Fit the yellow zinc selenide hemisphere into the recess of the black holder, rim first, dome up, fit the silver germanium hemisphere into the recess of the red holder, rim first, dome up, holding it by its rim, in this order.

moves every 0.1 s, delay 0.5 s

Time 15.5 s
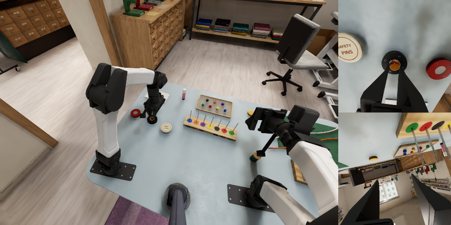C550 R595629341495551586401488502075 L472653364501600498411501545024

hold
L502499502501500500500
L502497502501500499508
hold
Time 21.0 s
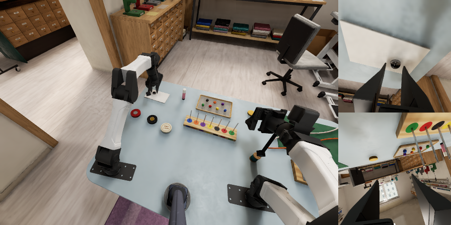C550 R595629341495551586401488502075 L471654421510596527405502530036

L499497502501500500497
hold
L500497501501500500497
hold
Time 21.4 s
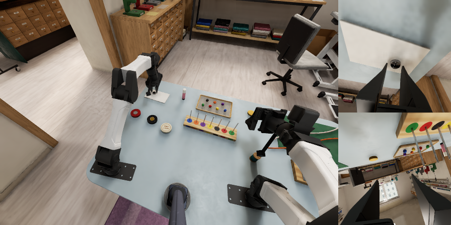C550 R595629341495551586401488502075 L471654421510596527405502530030

L500497501501500500497
L500498501
hold
hold
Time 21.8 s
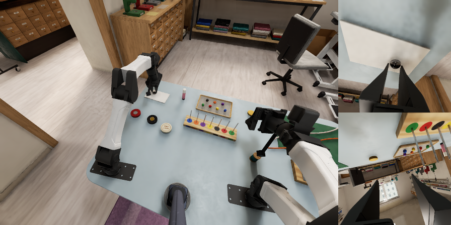C550 R595629341495551586401488502075 L471654421510596527405501530024

L500497501500500500500
L500495499499500500500
L497485495500499500500
L491477490500497500500
L486471479501496500500
L480468469501496500500
L475472460502495500500
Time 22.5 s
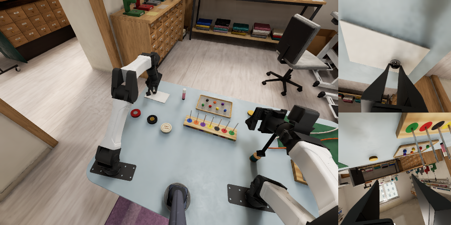C550 R595629341495551586401488502075 L471654420510596527405502530023

L473479457502495499500
L471490452501496500500
L470498449499496500500
L470503447499496500500
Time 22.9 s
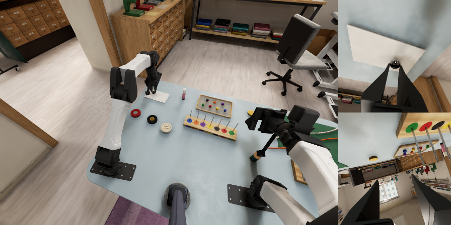C550 R595629341495551586401488502075 L469649416509596526404502528023

L470505448499496500500
L472508453500497500500
L476511460500497499500
L482514468500497499500
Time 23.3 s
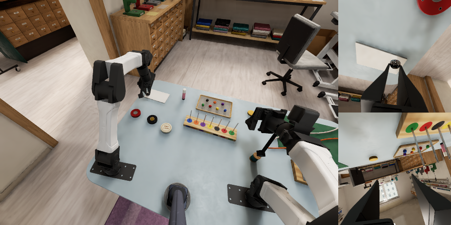C550 R595629341495551586401488502075 L460643401508596527403502524023

L487514477
L492509486501499500500
hold
hold
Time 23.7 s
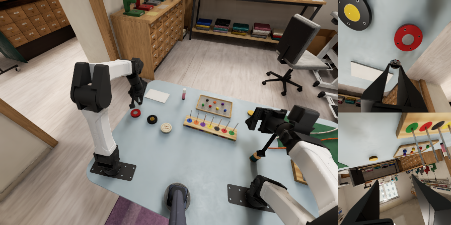C550 R595629341495551586401488502075 L450646384506597525402501519023

hold
L499504500500501500500
L500509499499502501500
L500510499499502501500
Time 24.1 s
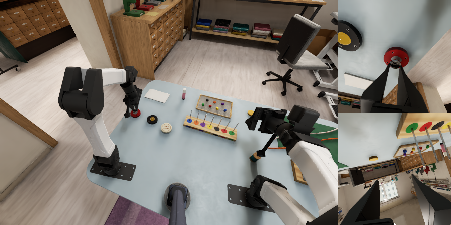C550 R595629341495551586401488501075 L446651376506597524401502517023

L499510500
L499510499
L500508500
L500505504500500500500
L501504508501500500500
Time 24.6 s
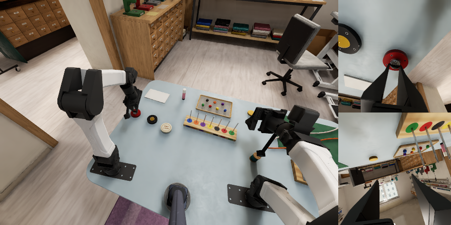C550 R595629341495551586401488501075 L446652376506597524402501518023

L502504508
hold
hold
L501500504
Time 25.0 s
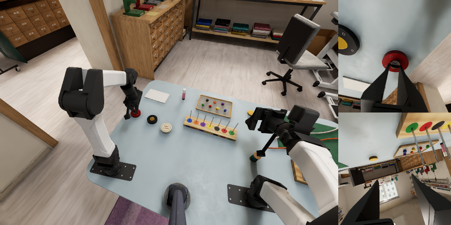C550 R595629341495551586401488501075 L446653376506597524402501518023

L501498502501500500508
L501497502
hold
hold
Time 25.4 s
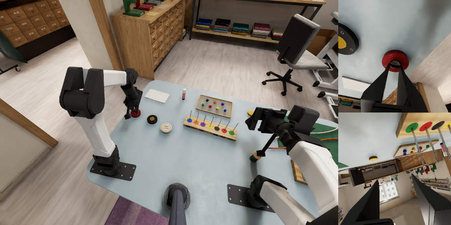C550 R595629341495551586401488502075 L446653377506597524402501518023

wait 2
L501490502502500500500
L500483501502500500510
L500477499504500500500
L500472496507499500509
L499462494512499499500
L498455489515499498510
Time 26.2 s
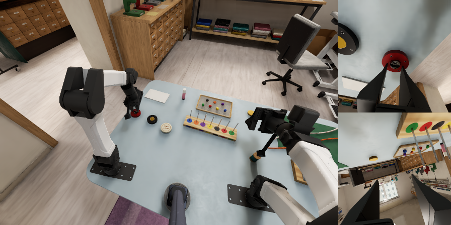C550 R595629341495551586401488502075 L446653377506597524402501518031

L497456480516499498500
L496462474516499498500
L496473473513499498500
L497482478510499499500
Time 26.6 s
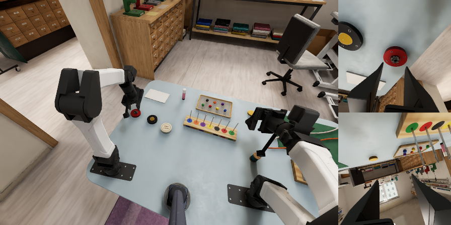C550 R595629341495551586401488501075 L446645376506595531402500518050

L498491486
hold
hold
hold
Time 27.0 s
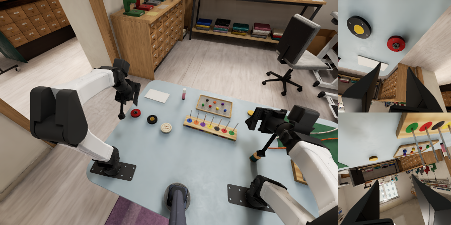C550 R595629341495551586401488501075 L445631370508587549401500517060

hold
hold
hold
hold
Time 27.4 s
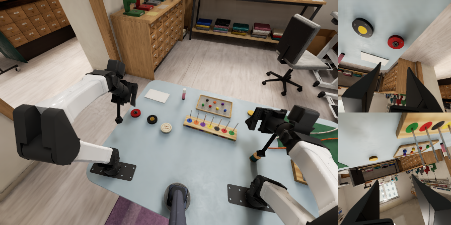C550 R595629341495551586401488501075 L444628367508584553401500516060

hold
hold
hold
hold
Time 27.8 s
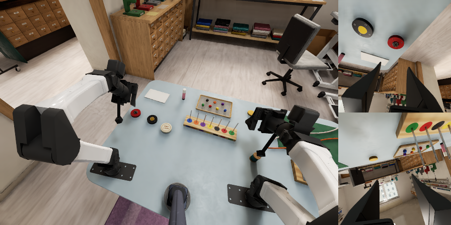C550 R595629341495551586401488502075 L444628367508584553401500517060

hold
hold
hold
hold
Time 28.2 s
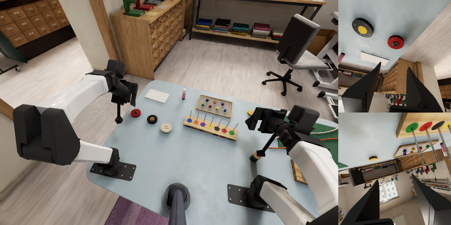C550 R595629341495551586401488502075 L444628367508584553401500517060

done
